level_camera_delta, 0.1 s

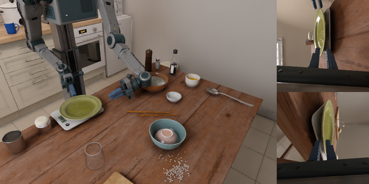R -347 589 867, 48 29 -83, 15 -96 -26, 14. L -133 569 826, -87 30 -39, 27 96 13, 15. Camera 631, 1 55 84, 100 -2 0

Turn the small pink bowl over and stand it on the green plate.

R495476513498499502508 L520483506497500500505
